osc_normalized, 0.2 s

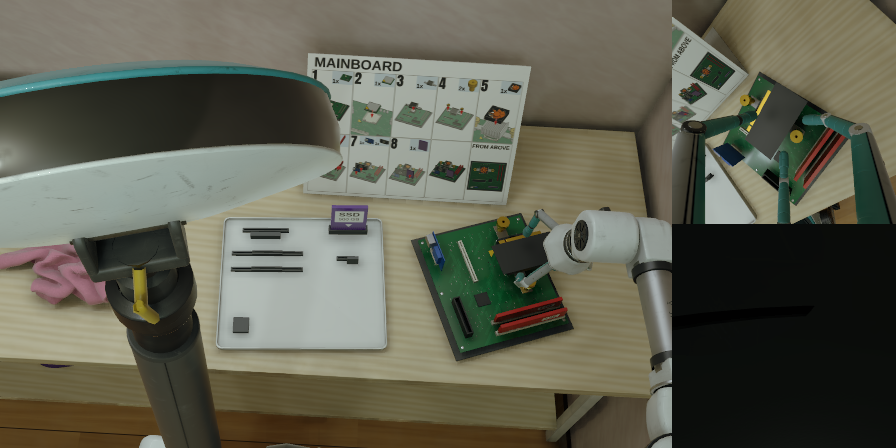R 591 -442 115, 31 14 -94, -84 -42 -34, 74, tips 0 -53 200, 34 19 200, -34 20 200. Base. Camera -145 -156 1472, 48 6 -88, 17 -98 3

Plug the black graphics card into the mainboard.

[-0.055, -0.019, -0.023, 0.169, -0.325, 0.009, 0.22, 0.000, 0.039, -0.004, 0.002, 0.003, -0.006, -0.002, 0.000, -0.006, 0.000, 0.000, 0.000]
